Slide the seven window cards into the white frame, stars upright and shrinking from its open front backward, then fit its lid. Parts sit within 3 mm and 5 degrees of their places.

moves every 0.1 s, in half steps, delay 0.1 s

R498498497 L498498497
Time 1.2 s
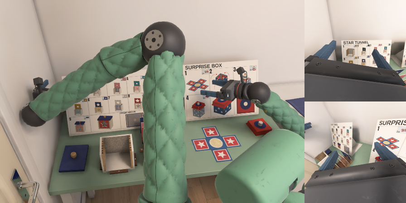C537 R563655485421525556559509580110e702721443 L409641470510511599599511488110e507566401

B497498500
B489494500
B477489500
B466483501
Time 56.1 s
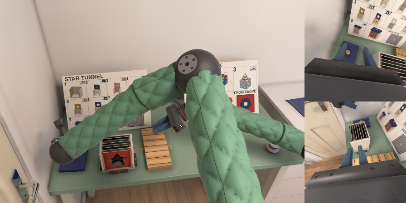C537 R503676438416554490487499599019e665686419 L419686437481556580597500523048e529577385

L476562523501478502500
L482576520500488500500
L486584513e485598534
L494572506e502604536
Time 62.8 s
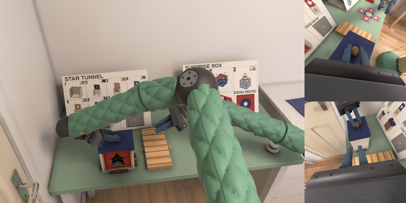C537 R505676439417554490487499599019e667686419 L466687440575556536543500410023e532594392

L502516496
L502514496
L503510498
L503508498
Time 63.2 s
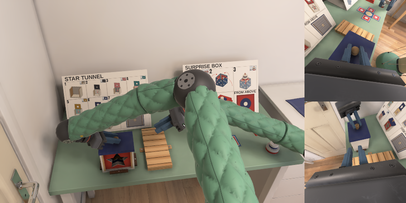C537 R504676439417554490487499599019e667686419 L465691439575555536543500410023e531596393

hold
L503500498500500500525
hold
hold
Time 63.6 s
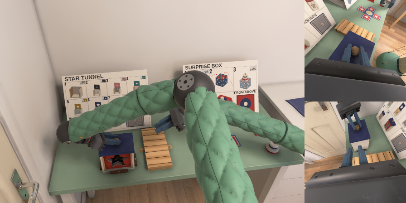C537 R505676439417554490487499599019e667686419 L466692439575555536543500410023e531597393

hold
hold
hold
hold
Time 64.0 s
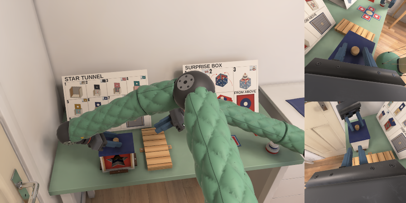C537 R504676439417554490487499599019e667686419 L466692439575555536543500410048e531597393

hold
L502484499
L501470497
L500446488e490468487
L498428480e478438474
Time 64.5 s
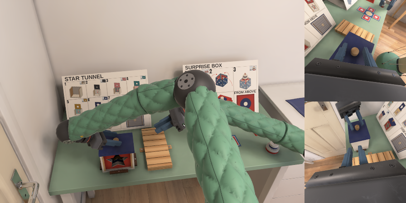C537 R504676439417554490487499599019e667686419 L465690439575555536543500410048e531596393

L495418471e479436473
L493424465e489458481
L495446471e494480490
L496464481
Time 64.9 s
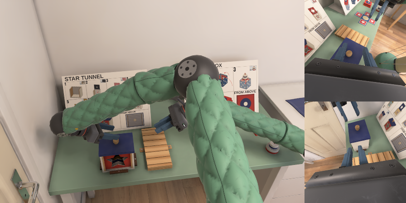C537 R505676439417554490487499599019e667686419 L464675434575555536543500410048e530581387

L499482491
L501490495
hold
hold
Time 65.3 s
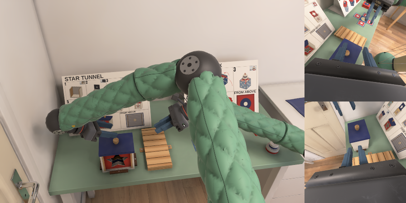C537 R504676439417554490487499599019e667686419 L464671432575555536543500410048e530579386

hold
hold
hold
L503496498
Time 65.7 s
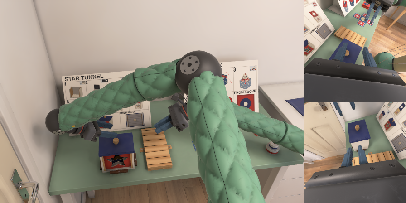C537 R505676439417554490487499599019e667686419 L464671432575555536543500410048e530578385

hold
hold
hold
hold
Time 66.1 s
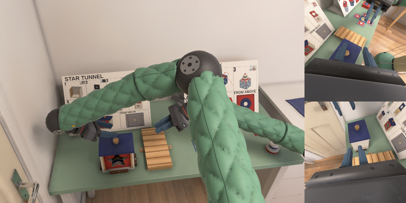C537 R505676439417554490487499599019e667686419 L464671432575555536543500410048e531578385

done
